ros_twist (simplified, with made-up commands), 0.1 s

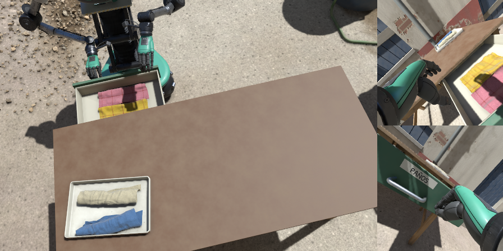R 383 -122 710, 62 1 -79, 79 0 62, 0, tips 14 40 125, 21 49 125, 4 52 125, -13 51 122, -28 53 109. L 504 162 920, 32 -8 -94, -91 23 -33, 80, tips 15 1 125, 21 -94 125, 4 -94 125, -12 -95 122, -27 -94 107. Base. Camera 1457 285 2154, -42 2 -91, 19 98 -7

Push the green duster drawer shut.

right_twist: {linear: {x: 0.000, y: 0.000, z: 0.000}, angular: {x: 0.00, y: -0.05, z: 0.01}}
right_gripper: {position: 0.000}
right_thumb: {thumb_x: 0.000, thumb_y: 0.000, thumb_z: 0.000}
right_index: {index_x: 0.000, index_y: 0.000, index_z: 0.000}
right_middle: {middle_x: 0.000, middle_y: -0.012, middle_z: -0.009}
right_ring: {ring_x: 0.000, ring_y: 0.000, ring_z: 0.000}
right_little: {little_x: 0.000, little_y: 0.000, little_z: 0.000}
left_twist: {linear: {x: 0.001, y: 0.001, z: 0.004}, angular: {x: 0.00, y: 0.00, z: 0.00}}
left_gripper: {position: 0.080}
left_thumb: {thumb_x: 0.000, thumb_y: 0.000, thumb_z: 0.000}
left_index: {index_x: 0.000, index_y: 0.000, index_z: 0.000}
left_middle: {middle_x: 0.000, middle_y: 0.000, middle_z: 0.000}
left_ring: {ring_x: 0.000, ring_y: 0.000, ring_z: 0.000}
left_little: {little_x: 0.000, little_y: 0.000, little_z: 0.000}
cmd_vel: {linear: {x: 0.000, y: 0.000}, angular: {z: 0.00}}
